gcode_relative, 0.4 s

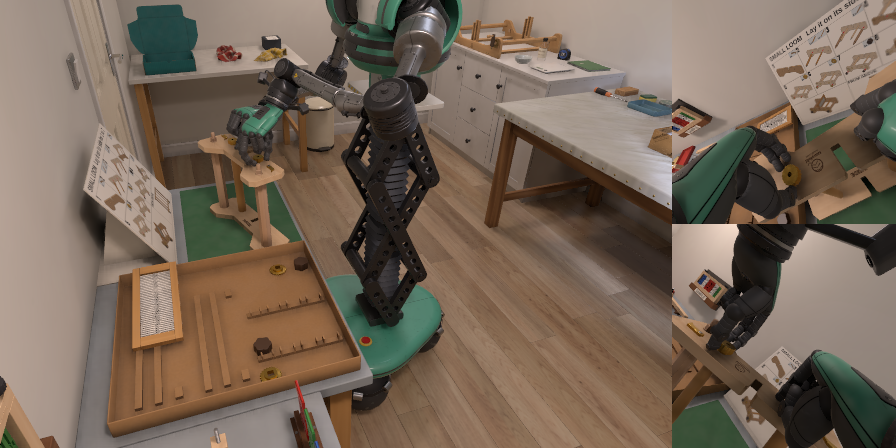R 439 40 238, 54 34 -77, 64 42 64, 0, tips 21 44 80, 17 51 125, 6 44 74, -10 41 66, -22 39 59. L 405 153 247, -1 2 -100, -93 -37 0, 29, tips 13 -26 124, 23 -73 126, 5 -66 125, -10 -40 57, -22 -40 52. Base. Camera 565 1252 750, -27 -80 -54, -95 32 0

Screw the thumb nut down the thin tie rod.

T2 G91 G1 X0.1 Y-0.9 Z0.2 A0.2 B0.1 C0.8 S25.0
T2 M100 (thumb) 3.2 -1.3 -1.1
T2 M100 (index) 0.2 2.1 -1.1
